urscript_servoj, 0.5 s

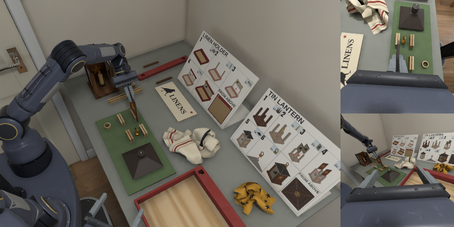R joints 70 -4 0 136 63 86 32, 302 -288 1081, 75 63 -18, 64 -77 -5, 110. L joints -15 56 -58 77 60 86 41, 538 228 932, -1 -62 -79, -100 1 0, 6. Torso joints 517. Base. Camera 278 -626 1860, 31 57 -76, 88 -48 0
servoj([1.2140, -0.0684, -0.0037, 2.3725, 1.1051, 1.4924, 0.5602]) # right
rq_move(0) # right
servoj([-0.2582, 0.9754, -1.0142, 1.3519, 1.0455, 1.4975, 0.7235]) # left
rq_move(240) # left
set_torso([0.517])
set_base([0.000, 0.000, 0.0000])

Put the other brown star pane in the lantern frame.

servoj([-0.2730, 0.9457, -1.0240, 1.3421, 1.0254, 1.5195, 0.7519]) # left
rq_move(255) # left
set_base([0.000, 0.000, -0.0001])
